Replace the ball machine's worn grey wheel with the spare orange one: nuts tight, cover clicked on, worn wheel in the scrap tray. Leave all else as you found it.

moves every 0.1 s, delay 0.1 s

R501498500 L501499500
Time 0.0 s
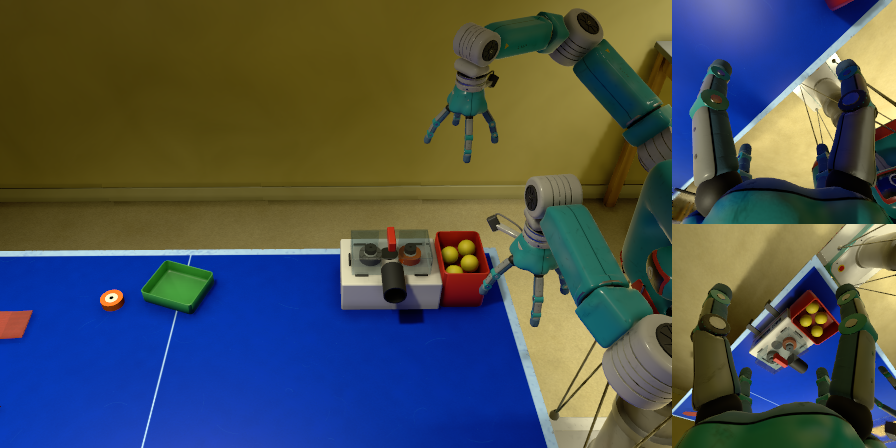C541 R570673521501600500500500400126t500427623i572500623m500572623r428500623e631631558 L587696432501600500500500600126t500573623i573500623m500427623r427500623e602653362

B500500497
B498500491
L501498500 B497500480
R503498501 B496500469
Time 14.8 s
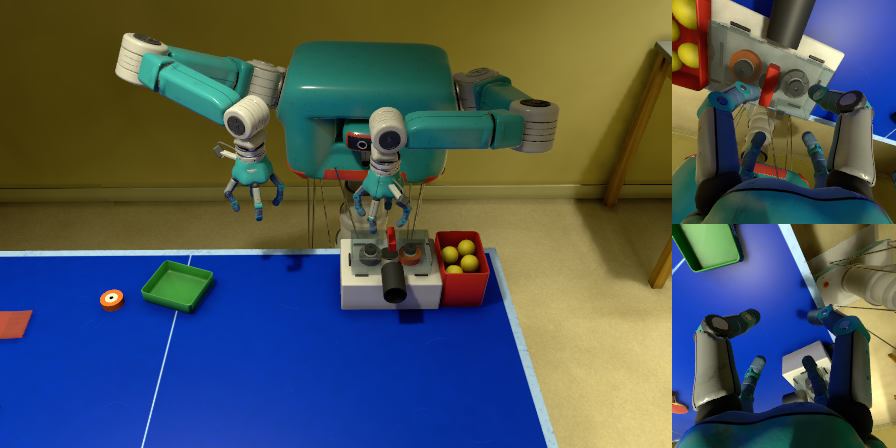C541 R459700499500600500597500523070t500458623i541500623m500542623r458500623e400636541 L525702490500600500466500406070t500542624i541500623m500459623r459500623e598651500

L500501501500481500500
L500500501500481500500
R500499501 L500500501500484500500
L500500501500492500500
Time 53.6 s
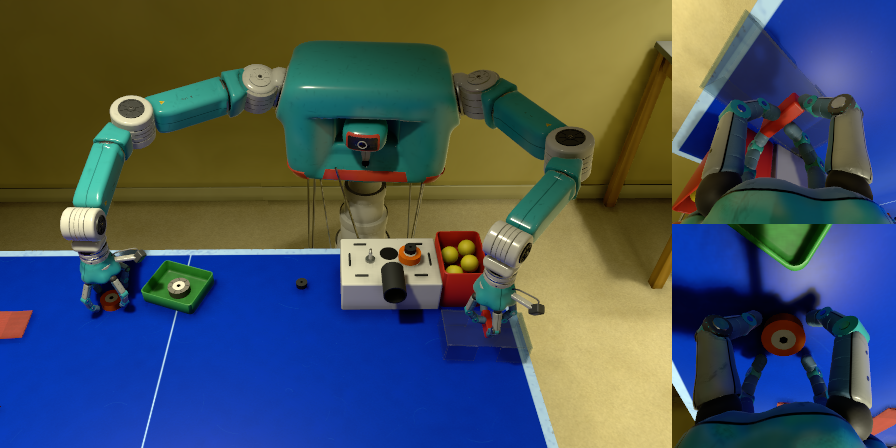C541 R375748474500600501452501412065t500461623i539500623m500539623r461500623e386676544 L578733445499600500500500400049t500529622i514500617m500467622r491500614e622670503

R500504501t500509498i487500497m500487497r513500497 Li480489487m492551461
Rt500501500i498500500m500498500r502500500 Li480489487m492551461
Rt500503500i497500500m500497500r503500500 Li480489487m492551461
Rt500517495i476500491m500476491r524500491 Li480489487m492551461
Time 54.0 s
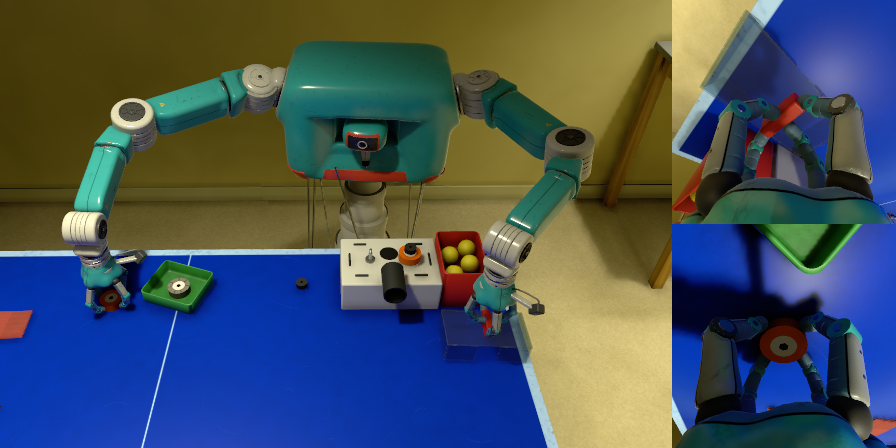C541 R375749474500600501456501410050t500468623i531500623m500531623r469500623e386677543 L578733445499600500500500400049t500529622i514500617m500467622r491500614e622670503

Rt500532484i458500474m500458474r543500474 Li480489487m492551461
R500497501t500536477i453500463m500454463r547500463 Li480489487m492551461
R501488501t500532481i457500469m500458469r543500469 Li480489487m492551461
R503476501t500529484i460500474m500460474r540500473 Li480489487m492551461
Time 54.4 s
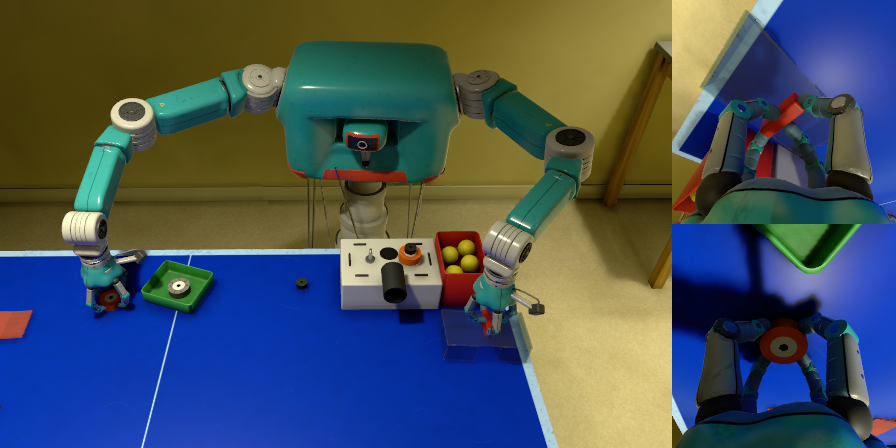C541 R375748474500600501455501410042t500472622i528500622m500528622r472500622e386676544 L578733445499600500500500400049t500529622i514500617m500467622r491500614e622670503

R514467502499499500500t500527486i462500477m500462477r538500476 Li480488487m492551461
R527464503499497500500t500526486i463500478m500464478r537500477 Li480488487m492551461
R540471505500496500500t500525487i464500479m500465479r536500478 Li480488487m492551461
R548480506500496500500t500525488i465500480m500465480r535500479 Li480488487m492551461
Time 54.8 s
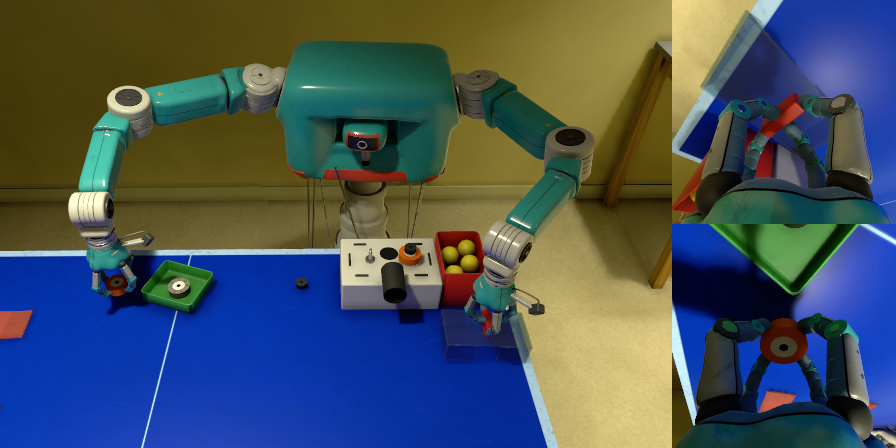C541 R383736475500600500458500409043t500472622i528500622m500528622r472500622e384670546 L578733445499600500500500400049t500529622i514500617m500467622r491500614e622670503

R551485506500496500500 Li480488487m492551461
R551487506500496499500e504490495 Li480488487m492551461
R552487506501496499500e506491492 Li480488487m492551461
R553486506500496500500t500524488i466500481m500466481r535500480 Li480488487m492551461
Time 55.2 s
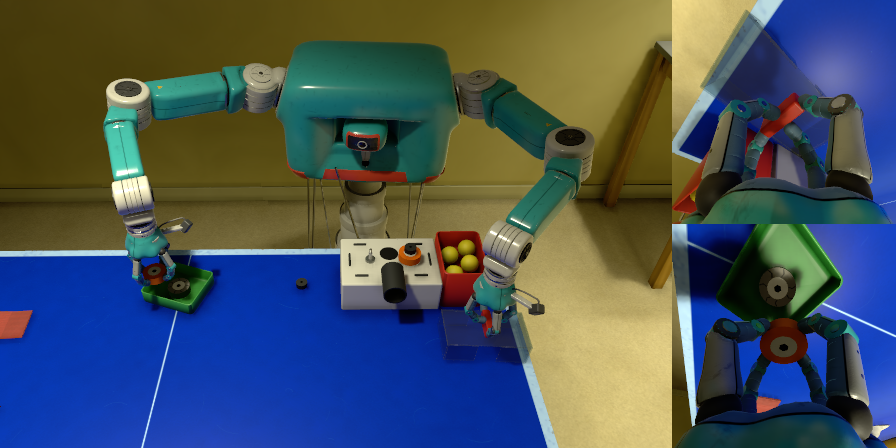C541 R408729477500600500464500407043t500472622i528500622m500528622r472500622e385665546 L578733445499600500500500400049t500529622i514500617m500467622r491500614e622670503

R552487506500496500500 Li480488487m492551461
R552486506500496499500 Li480488487m492551461
R552487506500496499500 Li480488487m492551461
R552487506500496500500 Li480488487m492551461
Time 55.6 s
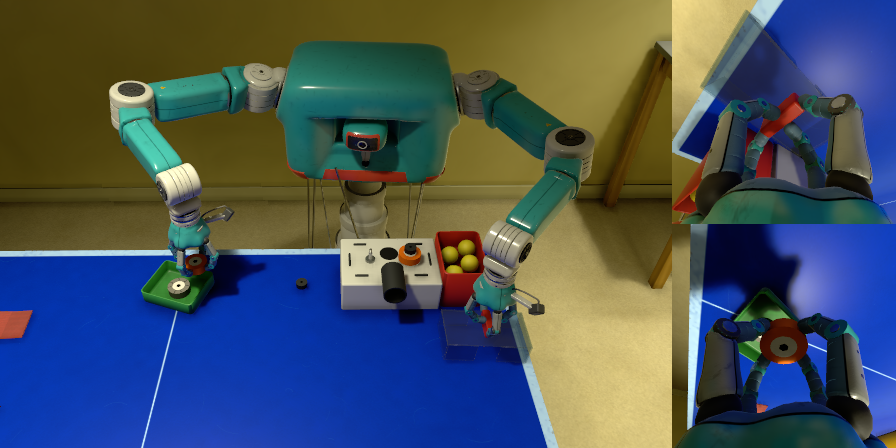C541 R431724479500600500470500405043t500472622i528500622m500528622r472500622e390664539 L578733445499600500500500400049t500529622i514500617m500467622r491500614e622670503

R552487506500496500500 Li480488487m492551461
R552486506500496499500 Li480488487m492551461
R552486506500496499500e524492477 Li480488487m492551461
R552486506500496500500e527493476 Li480488487m492551461
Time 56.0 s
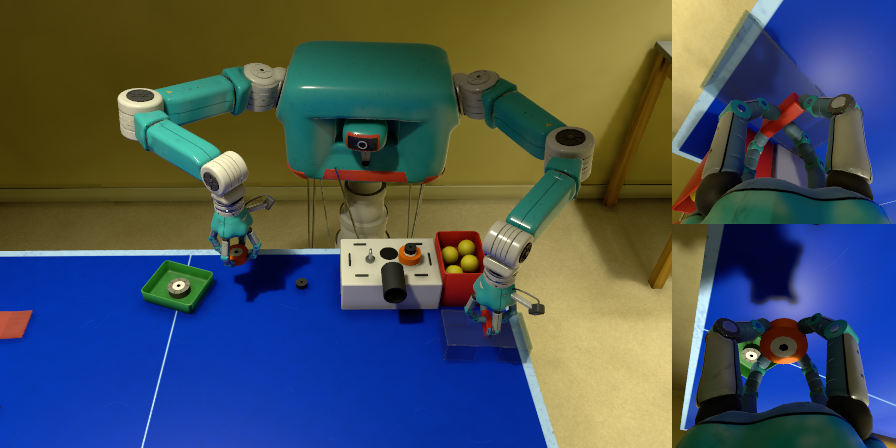C541 R454719482500600500476500403043t500472622i528500622m500528622r472500622e399662529 L578733445499600500500500400049t500529622i514500617m500467622r491500614e622670503

R552486506500496500500e531495475 Li480488487m492551461
R552488506500497499500e531497477 Li480488487m492551461
R553488506500497499500e536495477 Li480488487m492551461
R553490507500496500500 Li480488487m493551461
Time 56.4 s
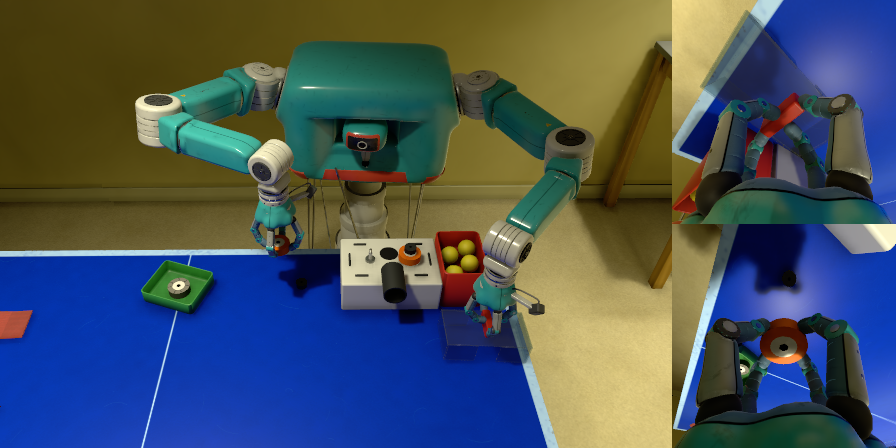C541 R477713484500600500481501402043t500472622i528500622m500528622r472500622e413660519 L578733445499600500500500400049t500529622i514500617m500467622r491500614e622670503

R552492506500496500500 Li480488487m493551461
R552494506500496499500 Li480488487m492551461
R553496506500496499500 Li480488487m493551461
R553497507499496500500 Li480488487m493551461
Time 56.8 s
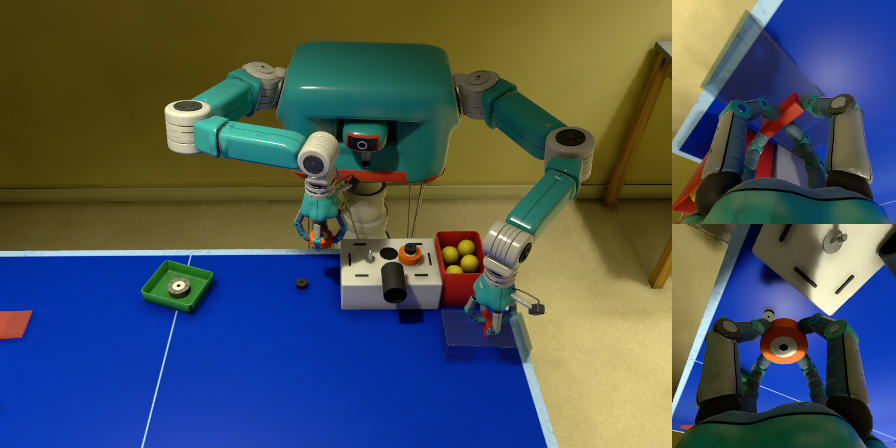C541 R500711486501600501487501401043t500472622i528500622m500528622r472500622e431659510 L578733445499600500500500400049t500529622i514500617m500467622r491500614e622670503

R551500507499496500500 Li480488487m493551461
R548503506500496500500 Li480488487m493551461
R534510504500496500500 Li480488487m493551461
R518515502500496500500 Li480488487m493551461
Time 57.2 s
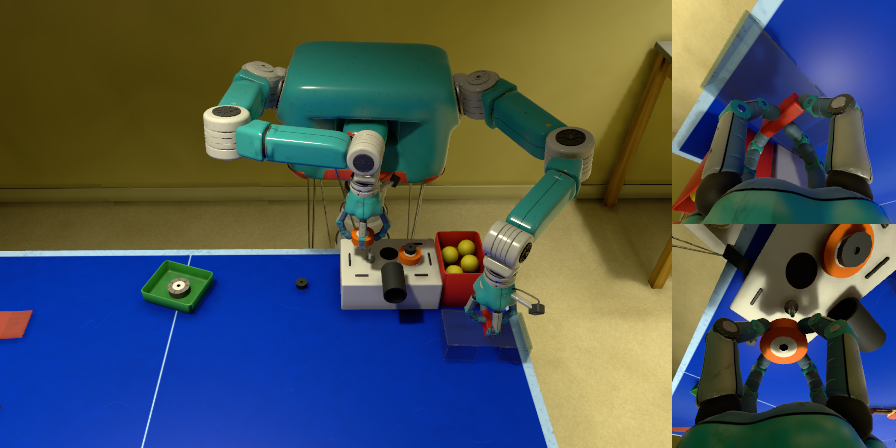C541 R520714488500600501493501400043t500472622i528500622m500528622r472500622e449660507 L578733445499600500500500400049t500529622i514500617m500467622r491500614e622670503

R506511502 Li480488487m493551461
R501503501499499499500 Li480488487m493551461
R500499501 Li480488487m493551461
Li480488487m493551461
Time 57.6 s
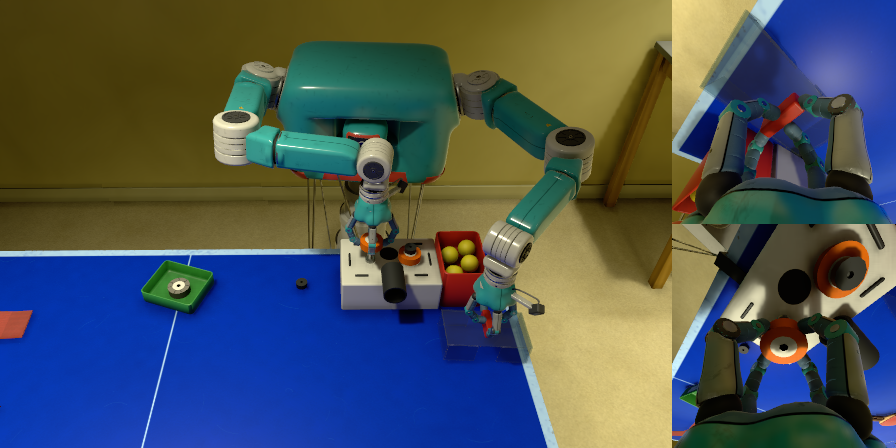C541 R521717488500600500496500400043t500472622i528500622m500528622r472500622e451662507 L578733445499600500500500400049t500529622i514500617m500467622r491500614e622670503

Li480488487m493551461
R499504501 Li480488487m493551461
R499511501 Li480488487m493551461
R499515500 Li480488487m493551461
R500514501 Li480488487m493551461
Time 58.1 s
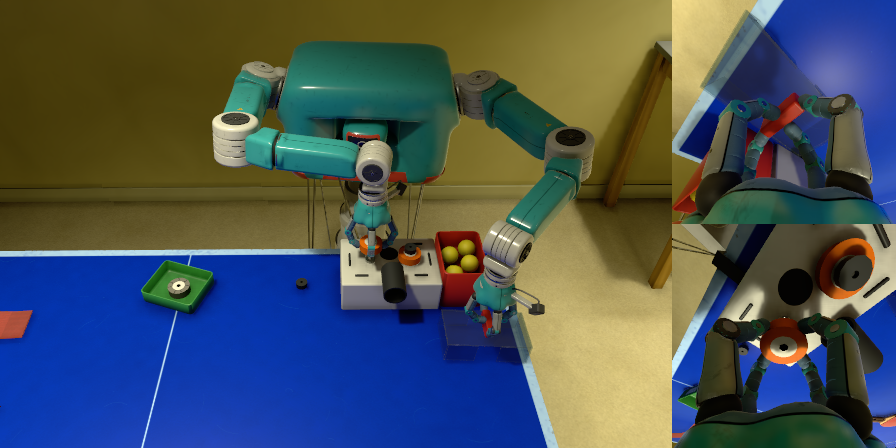C541 R521721488500600500496500400043t500472622i528500622m500528622r472500622e450664507 L578733445499600500500500400049t500529622i514500617m500467622r491500614e622670503

R500513501 Li480488487m493551461
R500512501 Li480488487m493551461
R500507501 Li480488487m493551461
Li480488487m493551461
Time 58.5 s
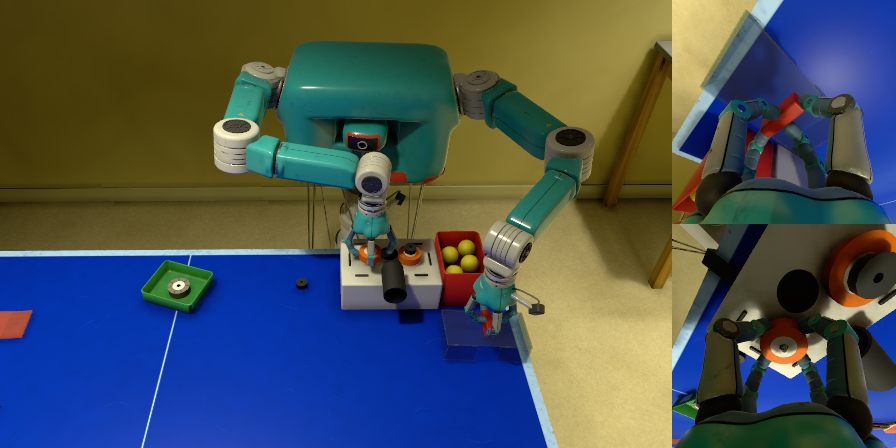C541 R521726488500600500496500400043t500472622i528500622m500528622r472500622e451667506 L578733445499600500500500400049t500529622i514500617m500467622r491500614e622670503

Li480488487m493551461
Li480488487m493551461
Rt500520491i471500486m500472486r529500485 Li480488487m493551461
Rt500508497i488500496m500488496r512500496 Li480488487m493551461
Rt500499500i501500500m500501500r499500500 Li480488487m493551461
Rt500498500i502500500m500502500r498500500 Li480488487m493551461
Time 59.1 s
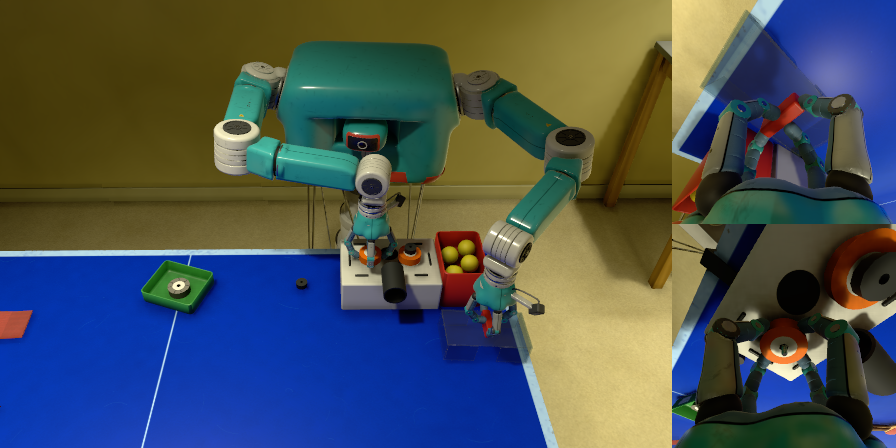C541 R521727488500600500496500400044t500471622i529500622m500529622r471500622e451667506 L578733445499600500500500400049t500529622i514500617m500467622r491500614e622670503

R500497501t500497500i502500500m500502500r498500500 Li480488487m493551461
R500489501t500497500i503500500m500503500r497500500 Li480488487m493551461
R500479501t500493500i507500500m500507500r492500500 Li480488487m493551461
R496468501t500494501 Li480488487m493551461
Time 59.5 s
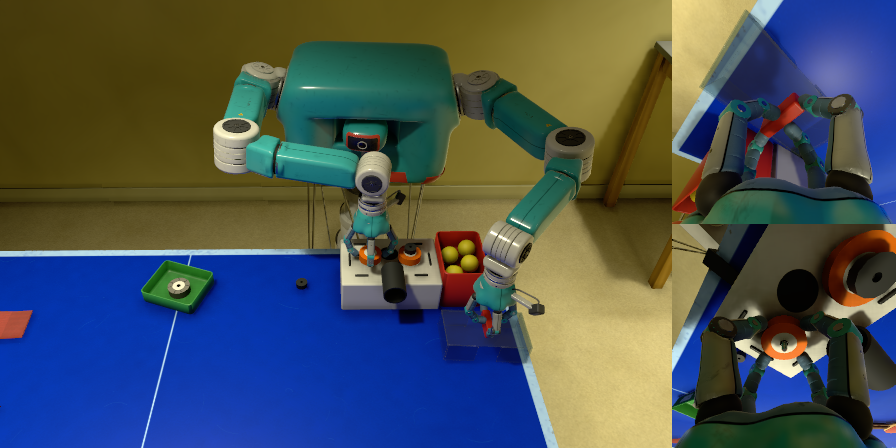C541 R521722488501600500496500400054t500466622i534500623m500533622r467500623e450665506 L578733445499600500500500400049t500529622i514500617m500467622r491500614e622670503

R489462501m500505501 Li480488487m493551461
R474471500500496500500i502500501 Li480488487m493551461
R460486500500492500500t500503500i497500500m500497500r503500500e463490506 Li480488487m493551461
R452496500500490501500t500511500i490500500m500490500r511500500e457496508 Li480488487m493551461
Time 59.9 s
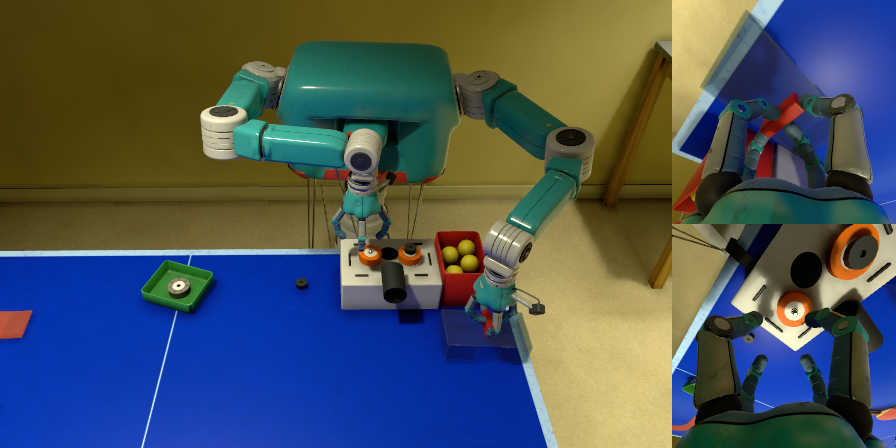C541 R510711488501600500502500400062t500462623i537500623m500537623r462500623e440659508 L578733445499600500500500400049t500529622i514500617m500467622r491500614e622670503

R452499500500489501500t500510498i486500497m500486497r514500498 Li480488487m493551461
R453504500501489500500t500501500i499500500m500498500r501500500 Li480488487m493551461
R455510500501489500500t500502500i498500500m500498500r502500500 Li480488487m493551461
R464522500500489501500t500516495i480500492m500480492r521500492 Li480488486m493551460
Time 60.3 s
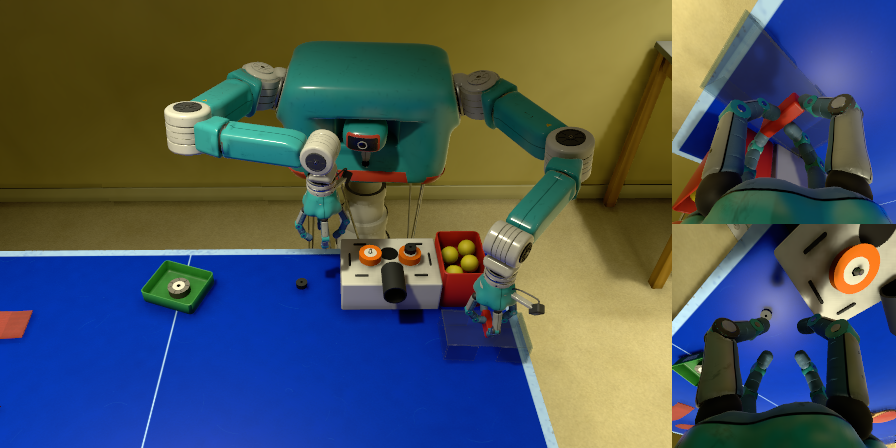C541 R490714488501600501518501402047t500469623i530500622m500529622r470500622e422661514 L578733445499600500500500400049t500529622i514500617m500467622r491500614e622670503

R475534500500489501500t500501501i499500501m500499501r501500501 Li480488486m493551460
R486541501500489500500t500508498i489500497m500488497r511500497 Li480488487m492551461
R492541501500490500500t500494503i509500504m500509504r491500504 Li480488486m492551461
R497533501500490500500 Li480488487m492551461
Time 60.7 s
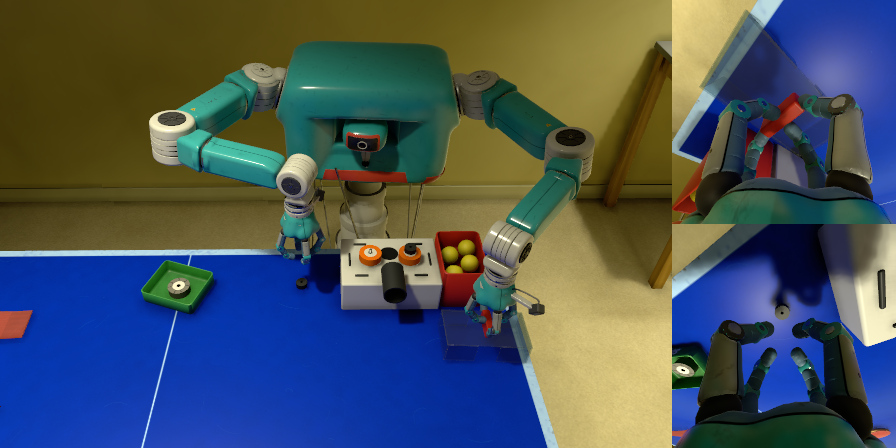C541 R482731488500600501534501406028t500478622i520500621m500519621r480500621e415670516 L578733445499600500500500400049t500529622i514500617m500467622r491500614e622670503

R499522501499490500500 Li480488487m493551461
R500511501499493500500 Li480488487m493551461
R500503501t500499500 Li480488486m493551461
Li480488486m493551460
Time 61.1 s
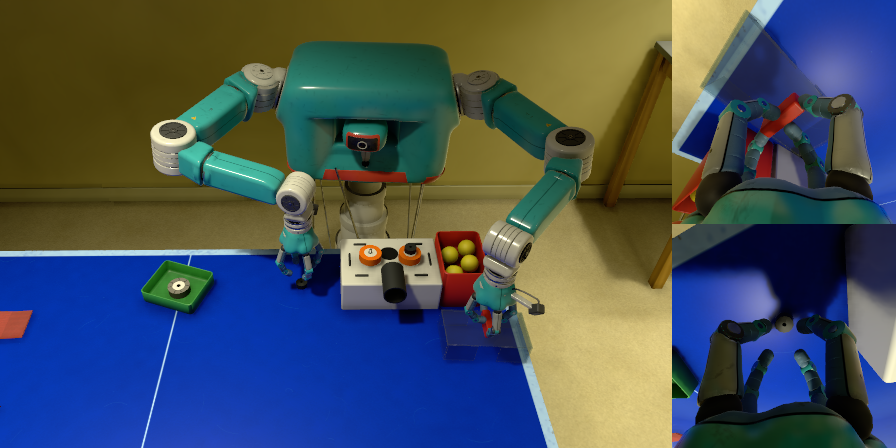C541 R482737488500600500543500410041t500473623i528500623m500527623r473500623e415674516 L578733445499600500500500400049t500529622i514500617m500467622r491500614e622670503

Li480488487m493551461
Li480488487m492551461
Li480488486m493551461
R500503501 Li480488486m493551461
R500514501 Li480488486m493551461
R500522501 Li480488487m493551461
R500523501 Li480488487m493551461
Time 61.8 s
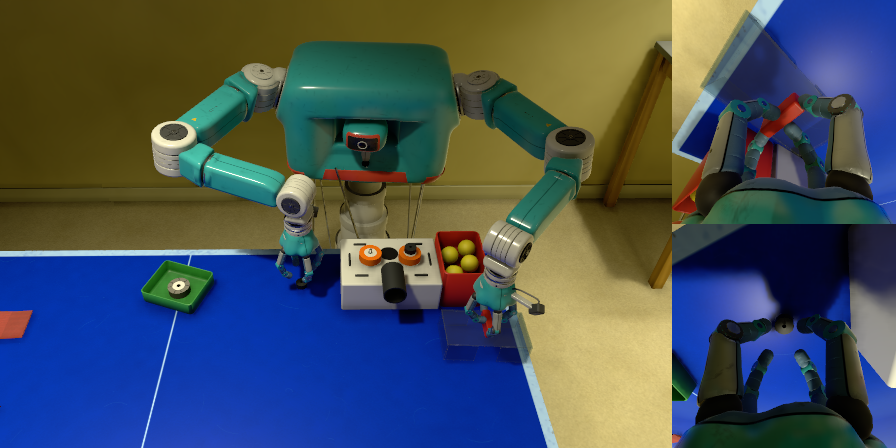C541 R482741487500600500543500410041t500473623i528500623m500527623r473500623e416677515 L578733445499600500500500400049t500529622i514500617m500467622r491500614e622670503

R500518501t500508500i492500500m500492500r508500500 Li480488486m493551461
R500510501t500512500i488500500m500488500r512500500 Li480488486m493551461
R500503501t500506498i494500498m500494498r506500498 Li480488486m493551461
R500500501t500516492i477500488m500477488r524500488 Li480488487m493551461
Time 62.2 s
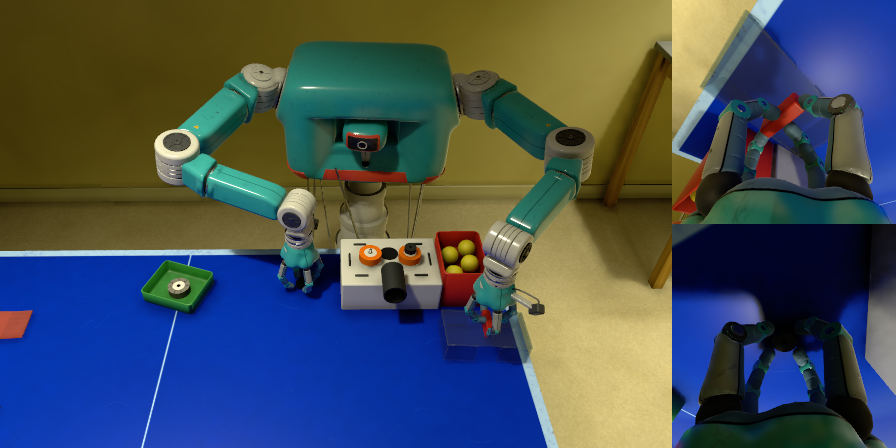C541 R482748488500600500543500410026t500481624i520500623m500520624r480500624e416680515 L578733445499600500500500400049t500529622i514500617m500467622r491500614e622670503

Rt500502499i496500499m500497499r504500499 Li480488487m493551461
Rt500515494i480500491m500479490r520500490 Li480488486m493551461
Rt500527482i464500473m500463472r536500472 Li480488486m493551461
R500493501t500535471i456500455m500456454r544500454 Li480488486m493551461
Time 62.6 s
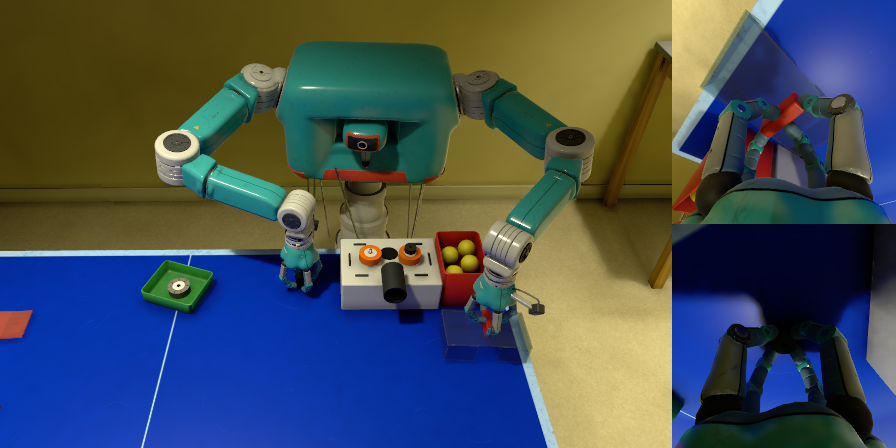C541 R482749488500600500543500410020t500483622i517500622m500517622r483500622e416680515 L578733445499600500500500400049t500529622i514500617m500467622r491500614e622670503

R500483501t500533473i458500459m500458458r542500458 Li480488486m493551461
R500471501500498500500t500531475i460500462m500459461r540500461 Li480488486m493551461
R501460501500493500500t500530477i460500464m500460463r540500463e500475500 Li480488486m493551461
R502452501500489500500t500529477i461500465m500460464r539500464 Li480488486m493551461
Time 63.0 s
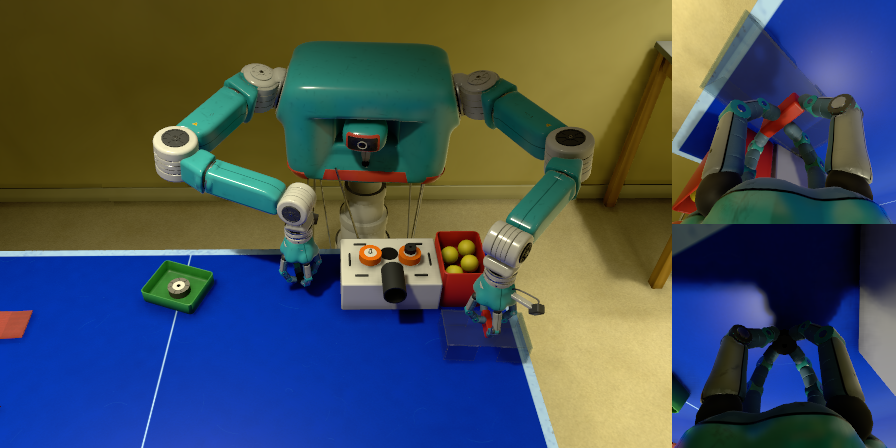C541 R482740488500600500545500411019t500484622i517500622m500517622r484500622e415674515 L578733445499600500500500400049t500529622i514500617m500467622r491500614e622670503

R504449501500488500500t500529478r539500465 Li480488486m493551461
R509452501500489501500 Li480488486m493551461r528500463
R518455501500489500500 Li480488486m493551461
R530464501500488500500 Li480488486m493551461
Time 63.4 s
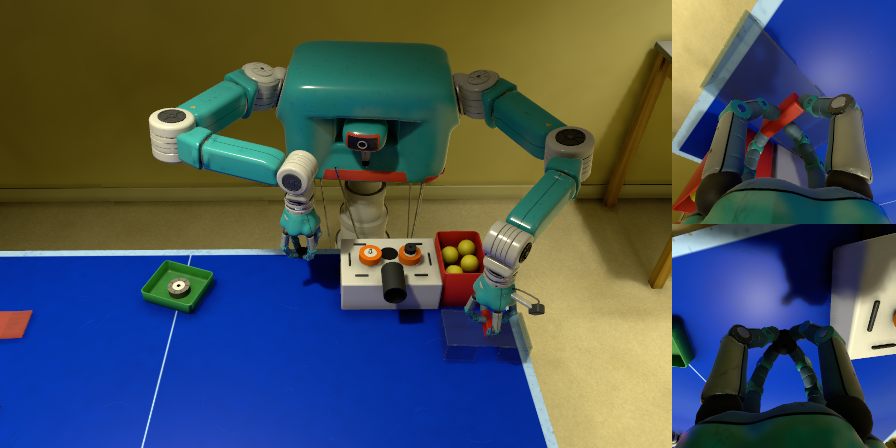C541 R484722488500600500558500419019t500484622i517500622m500517622r484500622e417665515 L578733445499600500500500400049t500529622i514500617m500467622r491500614e622670503

R540478501500488500500 Li480488487m493551461
R547489502500488500500i461500466m500461465 Li480488487m493551461
R549496502500489500500 Li480488486m493551461
R548500502500489500500 Li480488486m493551461
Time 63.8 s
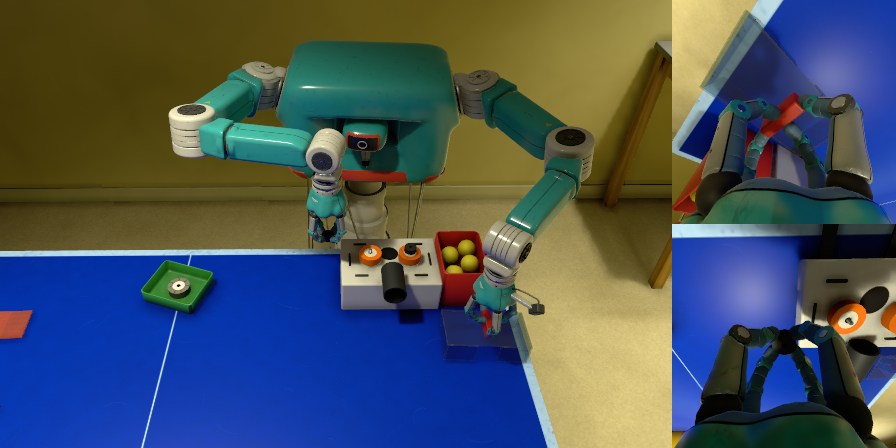C541 R503711488500600501574500432019t500484622i517500622m500517622r484500622e436660509 L578733445499600500500500400049t500529622i514500617m500467622r491500614e622670503

R546504502500489500500 Li480488486m493551461
R536509502500488500500 Li480488487m493551461
R520514501499488500500 Li480488486m493551461
R507514501499491500500 Li480488486m493551461
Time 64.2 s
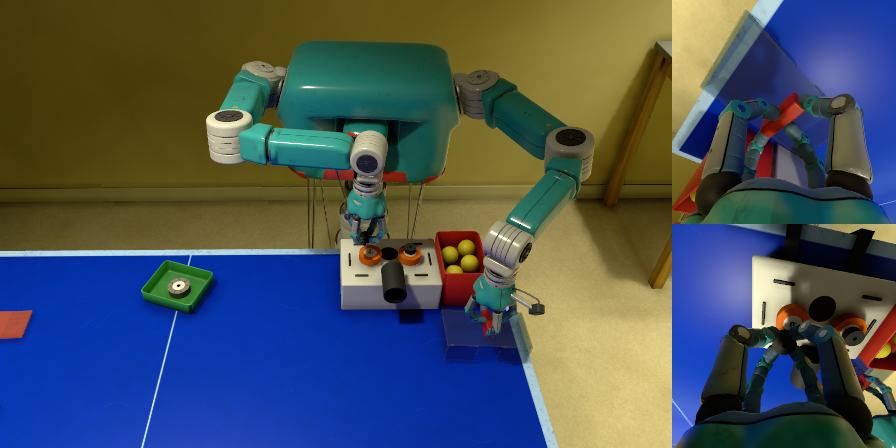C541 R520714488499600501584501446019t500484622i517500622m500517622r484500622e451663507 L578733445499600500500500400049t500529622i514500617m500467622r491500614e622670503

R501507501 Li480488486m493551461
R500501501500499499500 Li480488486m493551461
R500499501 Li480488487m493551461
Li480488487m493551461
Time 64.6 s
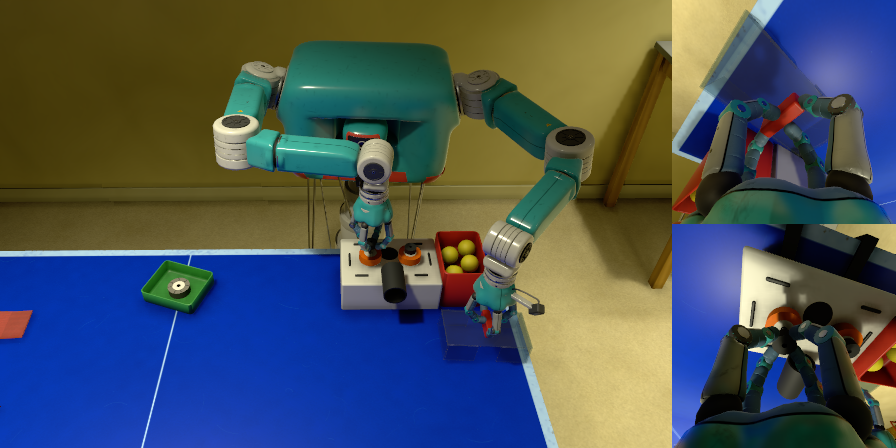C541 R521718488500600501587500451019t500484622i517500622m500517622r484500622e451664507 L578733445499600500500500400049t500529622i514500617m500467622r491500614e622670503

R500500501 Li480488486m493551461
R500503501 Li480488486m493551461
R500506501 Li480488486m493551461
R500508501 Li480488486m493551461
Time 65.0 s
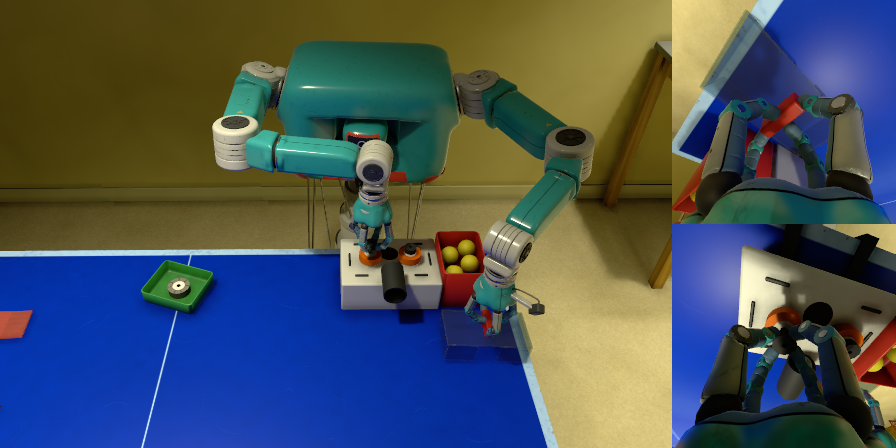C541 R521718488500600500587500451019t500484622i517500622m500517622r484500622e451665506 L578733445499600500500500400049t500529622i514500617m500467622r491500614e622670503

R500506501 Li480488486m493551461
R500502502 Li480488486m493551461
Li480488486m493551461
Li480488486m493551461
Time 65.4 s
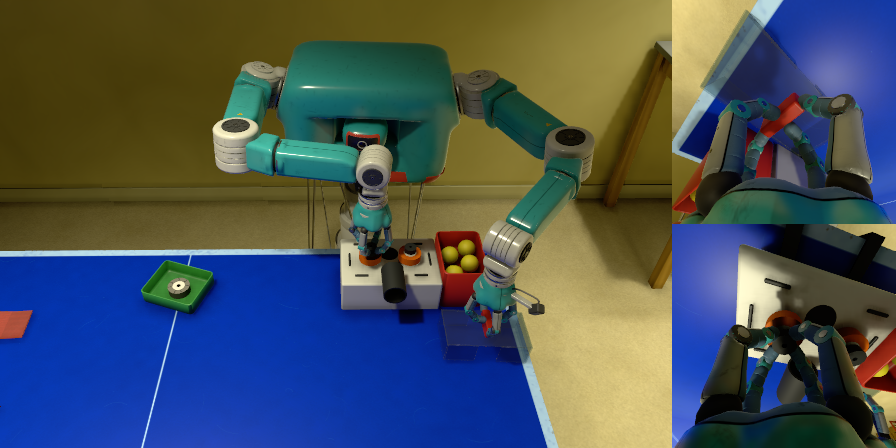C541 R521721488500600500587500451019t500484622i516500622m500517622r484500622e451666506 L578733445499600500500500400049t500529622i514500617m500467622r491500614e622670503

Li480488486m493551461
R500500501500510500500 Li480488486m493551461
R500500501500531500500 Li480488486m493551461
R500500501500548500500e502496500 Li480488486m493551461
R500500501500555500500 Li480488486m493551461
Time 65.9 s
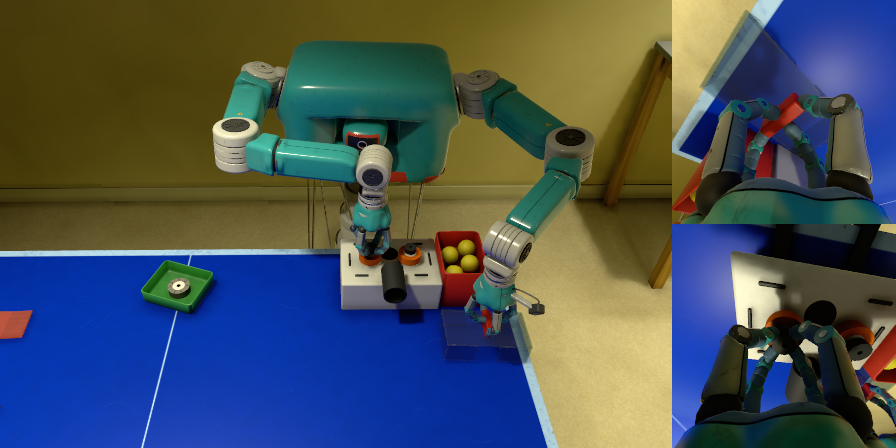C541 R521721488500600500569500428019t500484622i517500622m500517622r484500622e451665506 L578733445499600500500500400049t500529622i514500617m500467622r491500614e622670503

R500500501500556500500 Li480488487m493551461
R500500501500555499500 Li480488487m493551461
R500500501500556499500 Li480488486m493551461
R500500501500556500500 Li480488486m493551461
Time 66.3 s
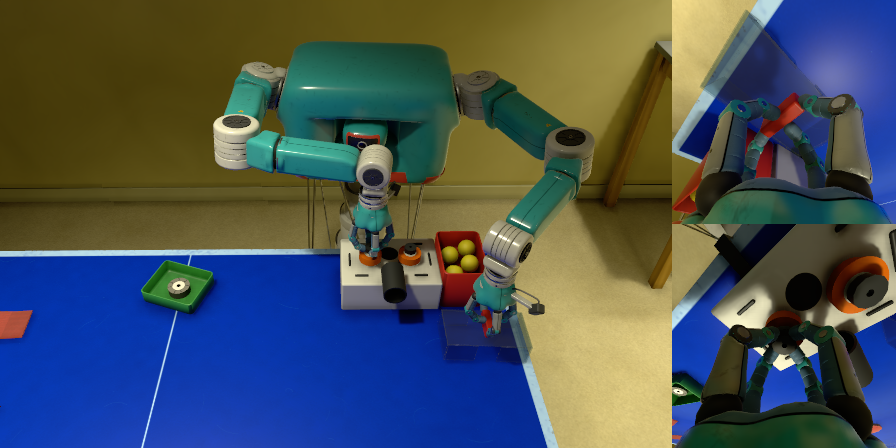C541 R521721488500600500494500400019t500484622i517500622m500517622r484500622e451664507 L578733445499600500500500400049t500529622i514500617m500467622r491500614e622670503

R500500501500556500500e501494500 Li480488486m493551461
R500501501500555499500 Li480488486m493551461
R500501501500556499500 Li480488486m493551461
R499500501500556500500 Li480488486m493551461
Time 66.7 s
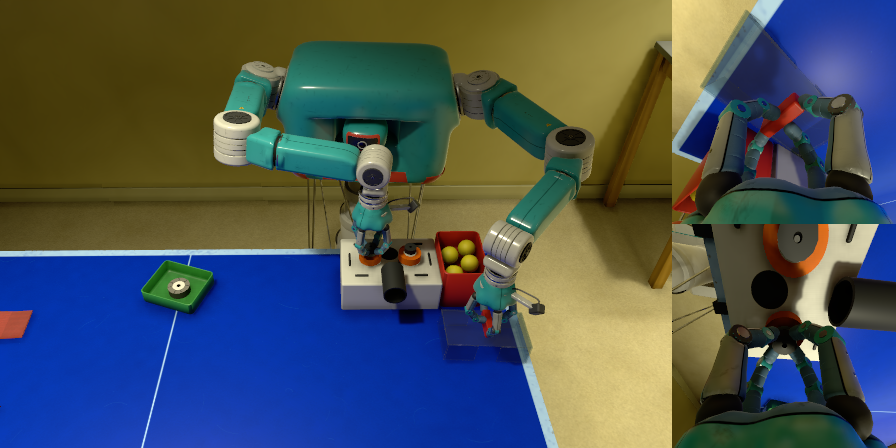C541 R521721488501600500423500436019t500484622i517500622m500517622r484500622e451662507 L578733445499600500500500400049t500529622i514500617m500467622r491500614e622670503

R499500501500556500500 Li480488486m493551461
R499501501500555500500e502493501 Li480488487m493551461
R499501501500556499500 Li480488487m493551461
R499500501500556499500 Li480488486m493551461
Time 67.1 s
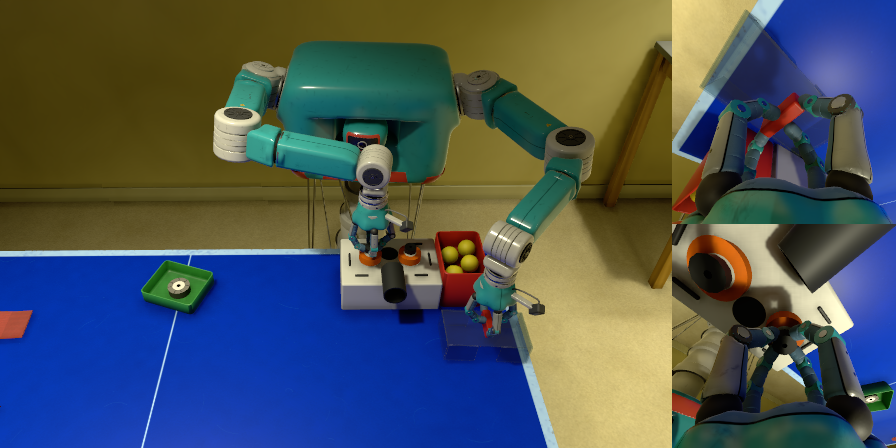C541 R521721488500600500401500513019t500484622i517500622m500517622r484500622e451659507 L578733445499600500500500400049t500529622i514500617m500467622r491500614e622670503

R499500501500556500500 Li480488486m493551461
R499501501501556500500 Li480488486m493551461
R499501501500556500500 Li480488486m493551461
R499500501500556500500 Li480488486m493551461
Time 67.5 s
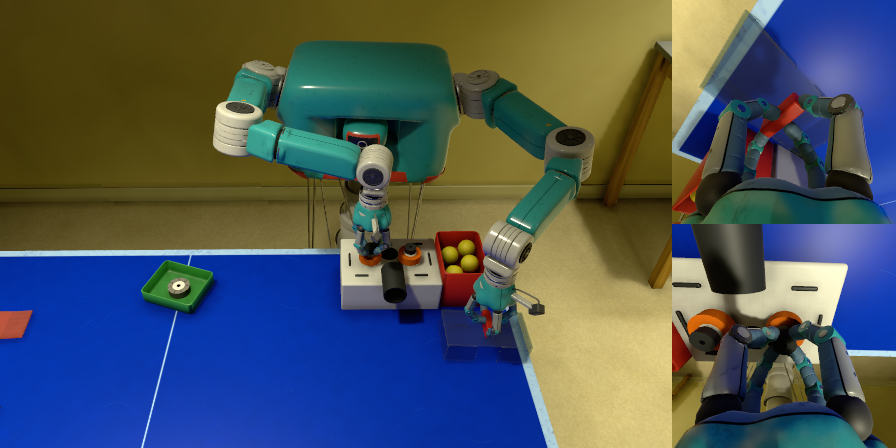C541 R521721488500600500442500581019t500484622i517500622m500517622r484500622e452656508 L578733445499600500500500400049t500529622i514500617m500467622r491500614e622670503

R499501502500556500500e503491502 Li480488486m493551461
R499501502500556499500 Li480488486m493551461
R499500502500556499500 Li480488486m493551461
R500500502501556500500 Li480488486m493551461
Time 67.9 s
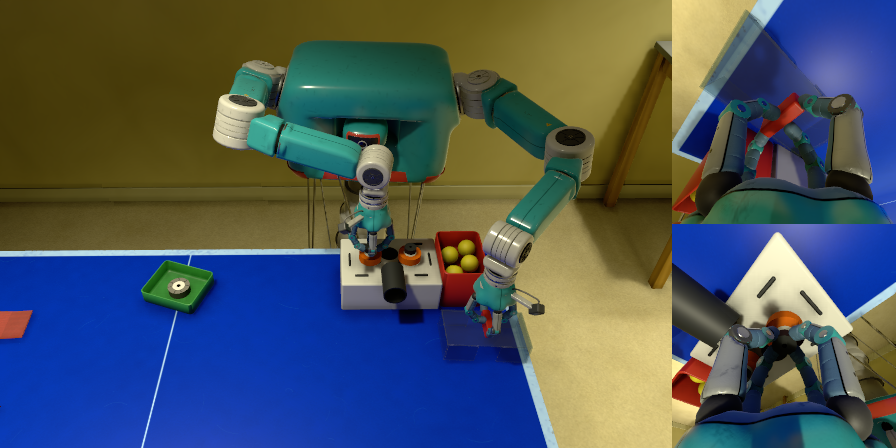C541 R521721488500600499520501598019t500484622i516500622m500517622r484500622e453653509 L578733445499600500500500400049t500529622i514500617m500467622r491500614e622670503

R500501502501556500500 Li480488486m493551461
R500501502500556500500 Li480488486m493551461
R500501502500555500500t500517490i475500484m500475484r526500483 Li480488486m493551461
R500501502500555500500t500502499i497500499m500497499r503500499e505489504 Li480488486m493551461
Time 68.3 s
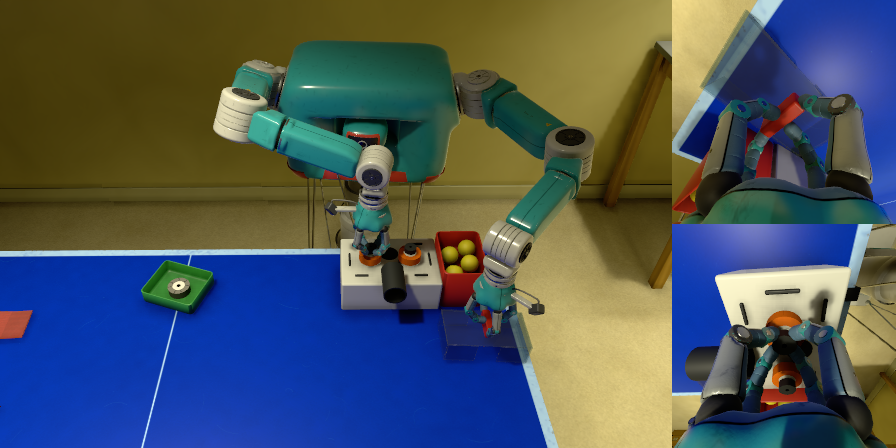C541 R521721488500600500586500552019t500484622i517500622m500517622r484500622e454649510 L578733445499600500500500400049t500529622i514500617m500467622r491500614e622670503

R500501502500535500500t500499500i501500500m500501500r499500500 Li480488486m493551461
R500501502500493500500t500498500i502500500m500502500r498500500 Li480488486m493551461
R500500501501459500500t500497500i503500500m500503500r498500500 Li480488487m493551461
R500500501500447500500t500494500i506500500m500506500r494500500 Li480488486m493551461
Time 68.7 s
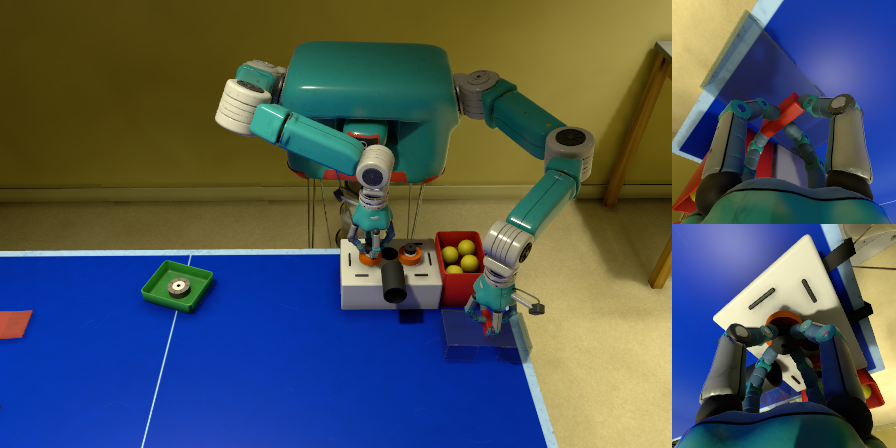C541 R521721488499600500597501524024t500481622i519500622m500519622r481500623e455647510 L578733445499600500500500400049t500529622i514500617m500467622r491500614e622670503

R500499501500445500500t500493500i506500500m500507500r493500500 Li480488486m493551461
R500498502500446501500t500495501i505500501m500505501 Li480488486m493551461
R500498501499445500500r497500501 Li480488486m493551461
R500498501500444500500 Li480488486m493551461
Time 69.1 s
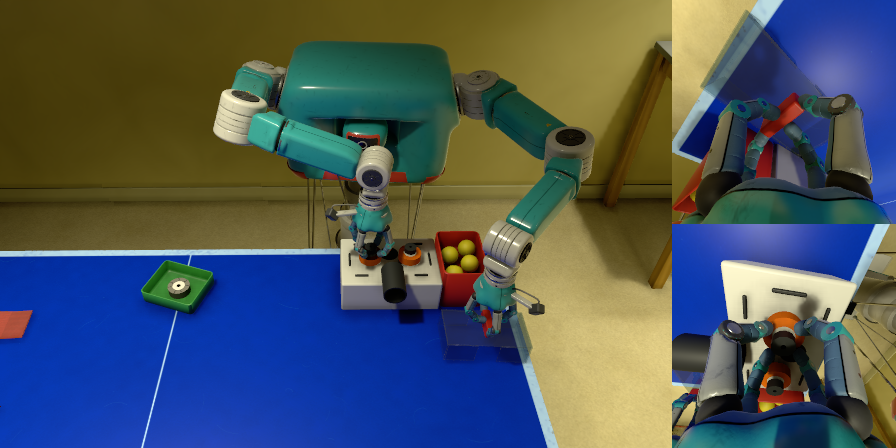C541 R521722488500600500541500591038t500474623i525500623m500526623r474500623e453653509 L578733445499600500500500400049t500529622i514500617m500467622r491500614e622670503

R500498500500445500500 Li480488486m493551461
R500499501499445501500 Li480488486m493551461
R500499501499445501500 Li480488486m493551461
R500498501500445500500 Li480488486m493551461
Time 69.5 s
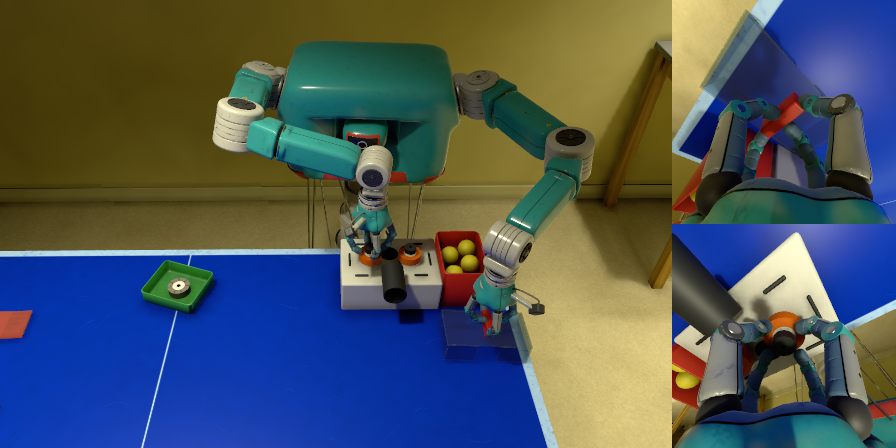C541 R521722488500600500470500595039t500474623i526500623m500526623r474500623e452656508 L578733445499600500500500400049t500529622i514500617m500467622r491500614e622670503

R500498501500445500500 Li480488486m493551461
R500498501500446500500 Li480488486m493551461
R500499501500446501500 Li480488486m493551461
R500499501500445501500 Li480488486m493551461
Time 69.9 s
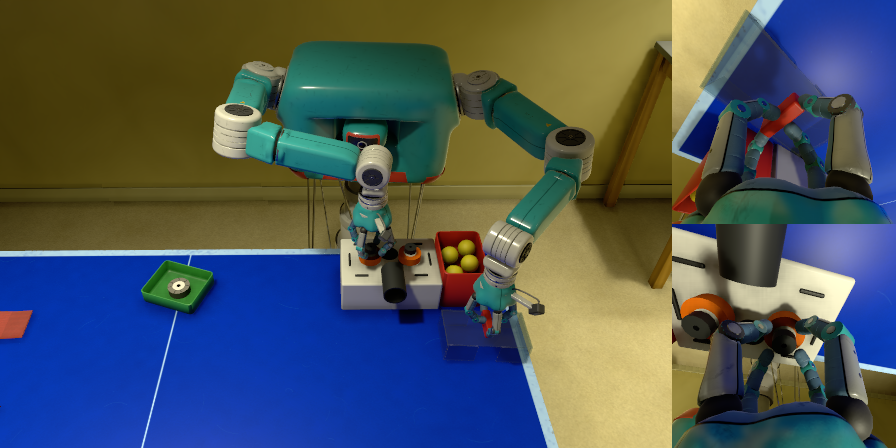C541 R521721488500600500406500534039t500474623i526500623m500526623r474500623e451660507 L578733445499600500500500400049t500529622i514500617m500467622r491500614e622670503

R500498501500445500500 Li480488486m493551461
R500498501500445500500 Li480488486m493551461
R500498501500445500500 Li480488486m493551461
R500498501500445500500 Li480488486m493551461
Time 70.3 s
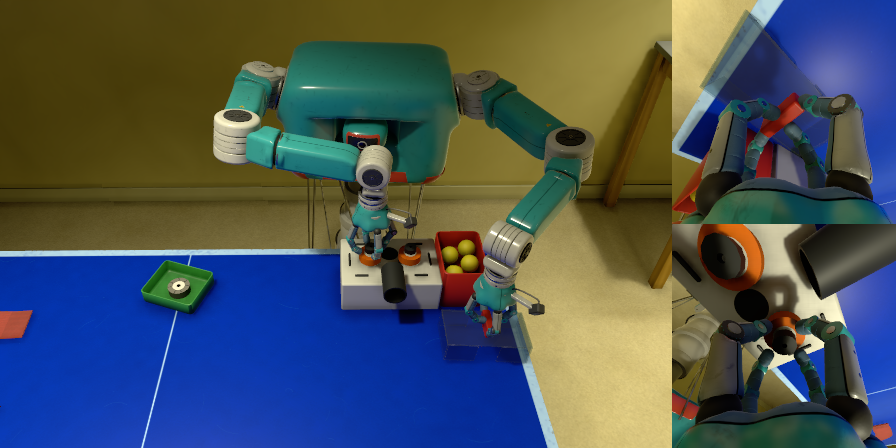C541 R521721488500600500411500454039t500474623i526500623m500526623r474500623e451662507 L578733445499600500500500400049t500529622i514500617m500467622r491500614e622670503

R500499501500445500500 Li480488486m493551461
R500499501499445500500 Li480488486m493551461
R500499501499445501500 Li480488486m493551461
R500498501500445501500 Li480488487m493551461
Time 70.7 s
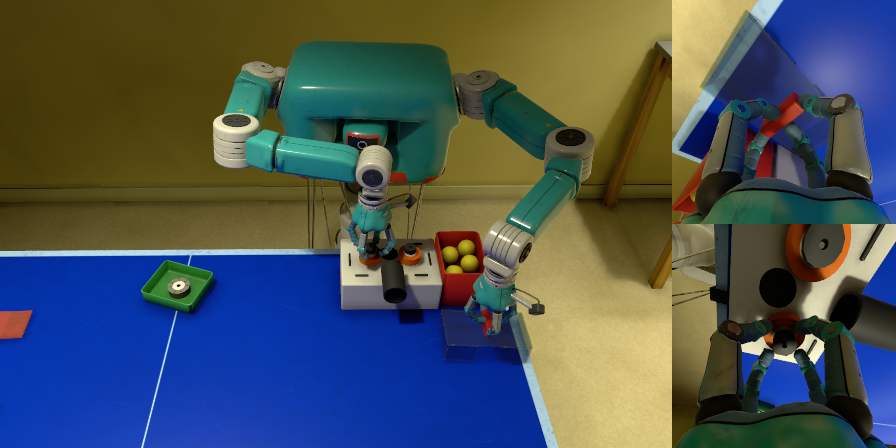C541 R521721488501600500473500404039t500474623i526500623m500526623r474500623e451664507 L578733445499600500500500400049t500529622i514500617m500467622r491500614e622670503

R500498501500445500500 Li480488486m493551461
R500498501500445500500 Li480488486m493551461
R500499501500445501500t500505500i495500500m500495500r506500500 Li480488486m493551461
R500499501500445501500 Li480488486m493551461
